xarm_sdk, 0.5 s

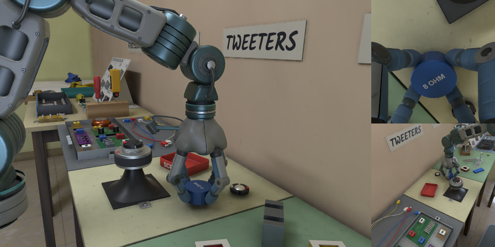R 598 -21 32, 0 0 -100, 94 33 0, 50, tips 0 -34 156, 35 0 157, 0 35 157, -34 0 157. Base. Camera 381 -520 318, 34 91 -25, 94 -35 1
arm.set_servo_cartesian([598.4, -21.2, 32.1, 180.0, 0.1, 109.6])
arm.set_gripper_position(266)
arm.move_thumb(0.0, -34.2, 156.5)
arm.move_index(35.2, 0.0, 157.1)
arm.move_middle(0.0, 35.1, 157.0)
arm.move_ring(-34.1, 0.0, 156.6)
base.move(0.0, 0.0, 0.0)

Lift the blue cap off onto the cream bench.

arm.set_servo_cartesian([598.8, -20.8, 26.4, 179.9, 0.1, 107.6])
arm.set_gripper_position(189)
arm.move_thumb(0.0, -9.2, 145.5)
arm.move_index(-5.8, 2.0, 134.1)
arm.move_middle(2.0, -5.9, 134.0)
arm.move_ring(3.9, 2.0, 135.6)
base.move(0.2, 0.0, 0.0)
